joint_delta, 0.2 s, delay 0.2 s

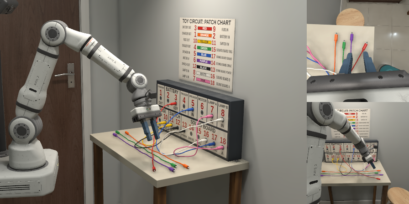R joints 8 14 113 -38 40 80, 558 -163 118, 23 -44 -87, -88 -48 0, 26. Torso joints 359. Base. Camera 327 -1771 592, 14 97 -20, 99 -14 1

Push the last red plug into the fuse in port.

R534562497449501642500 B500500500
